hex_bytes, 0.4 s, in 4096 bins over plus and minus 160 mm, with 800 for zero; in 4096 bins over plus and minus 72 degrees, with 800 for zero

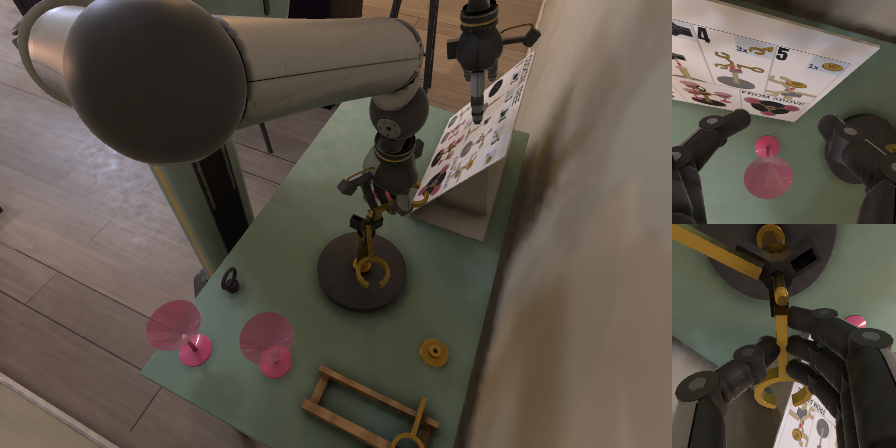R 101 539 450, 7 99 15, -56 -8 82, 2, tips 0 -12 144, 23 9 146, 0 8 146, -23 7 146. L 284 458 630, 25 95 -16, -28 -9 -95, 50, tips 0 35 145, 23 -99 132, 0 -33 146, -23 -102 129. Base. Camera 761, 1 80 60, 100 -1 0

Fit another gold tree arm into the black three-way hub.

81E8017F980B7B37F8FFF8007FE80D8008008008008008008008008008008008008008008009B0800800800800800800800800800800800800800800800
